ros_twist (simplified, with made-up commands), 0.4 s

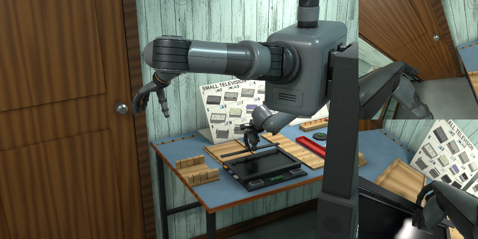R 376 -278 60, -7 4 -100, 73 -68 -8, 4, tips 17 31 108, 25 59 110, 6 44 68, -13 41 60. L 529 199 386, 0 1 -100, -100 0 0, 96, tips 17 13 122, 29 -106 123, 6 -107 125, -18 -107 121. Base. Camera -432 1310 968, 56 -73 -39, -81 -59 -5

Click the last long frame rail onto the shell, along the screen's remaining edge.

right_twist: {linear: {x: -0.002, y: 0.000, z: 0.000}, angular: {x: 0.00, y: 0.00, z: 0.00}}
right_gripper: {position: 0.000}
right_thumb: {thumb_x: 0.000, thumb_y: 0.008, thumb_z: -0.002}
right_index: {index_x: 0.000, index_y: -0.005, index_z: -0.004}
right_middle: {middle_x: 0.000, middle_y: 0.000, middle_z: -0.002}
right_ring: {ring_x: 0.000, ring_y: 0.002, ring_z: -0.002}
left_twist: {linear: {x: 0.000, y: 0.000, z: 0.000}, angular: {x: 0.00, y: 0.00, z: 0.00}}
left_gripper: {position: 0.096}
left_thumb: {thumb_x: 0.000, thumb_y: 0.000, thumb_z: 0.000}
left_index: {index_x: 0.000, index_y: 0.000, index_z: 0.000}
left_middle: {middle_x: 0.000, middle_y: 0.000, middle_z: 0.000}
left_ring: {ring_x: 0.000, ring_y: 0.000, ring_z: 0.000}
cmd_vel: {linear: {x: 0.000, y: 0.000}, angular: {z: 0.000}}
